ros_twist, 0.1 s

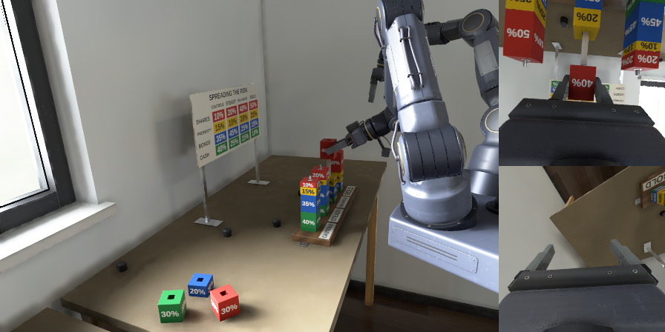R 578 -331 324, 17 2 -99, -11 99 0, 110. L 454 81 206, 75 44 -48, -50 86 0, 45. Base. Camera -318 910 493, 80 -52 -29, -56 -83 -6

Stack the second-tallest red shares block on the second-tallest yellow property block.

right_twist: {linear: {x: 0.000, y: 0.000, z: 0.000}, angular: {x: 0.00, y: 0.00, z: 0.00}}
right_gripper: {position: 0.110}
left_twist: {linear: {x: 0.002, y: -0.007, z: -0.016}, angular: {x: 0.00, y: 0.00, z: 0.00}}
left_gripper: {position: 0.033}
cmd_vel: {linear: {x: 0.000, y: 0.000}, angular: {z: 0.00}}
